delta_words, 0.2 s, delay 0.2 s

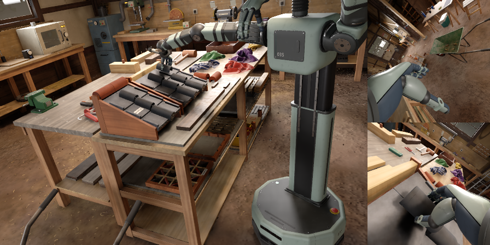R -195 491 1834, -30 94 14, 44 1 90, 43, tips 12 10 105, 18 66 105, 4 66 105, -10 66 102. L 183 163 876, 0 100 0, 77 0 63, 81, tips 13 10 103, 18 -89 104, 3 -89 105, -11 -90 102. Base. Camera 1516, -6 44 89, 99 14 0

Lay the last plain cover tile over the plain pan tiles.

R right 1 near 2 tipaway 0 close 15t502542484i499475493m500486497r500494499 L right 0 tipaway 0 B500500500
